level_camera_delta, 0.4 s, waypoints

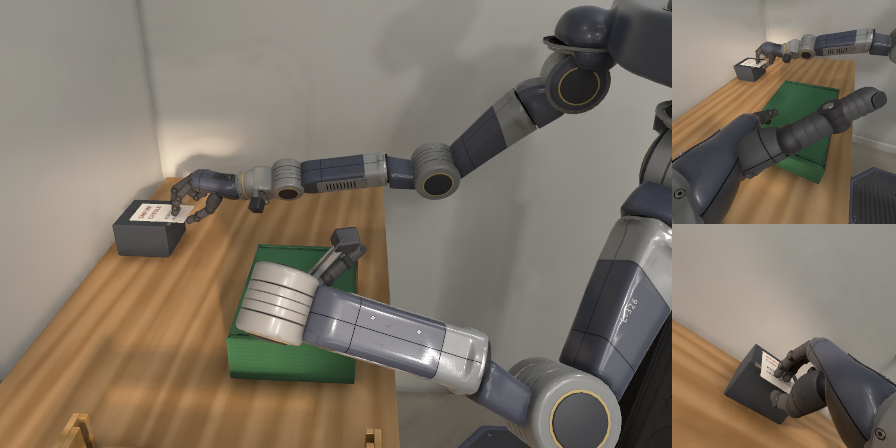R -314 530 1001, -67 74 3, -74 -67 4, 18, tips 16 28 124, 24 60 126, 6 62 125, -10 40 66, -22 39 60. L -25 483 576, 41 85 33, 62 0 -78, 96, tips 123 -11 37, 30 -133 108, 4 -135 117, -9 -33 67, -19 -34 62. Base. Camera 608, 1 48 88, 100 -2 0

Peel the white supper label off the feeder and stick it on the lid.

R501498500500500500482t499508500i500499499m500498499r499500500l500500500 L500500500t500500500i500498498m499501500r500500500l500500500 B500500500
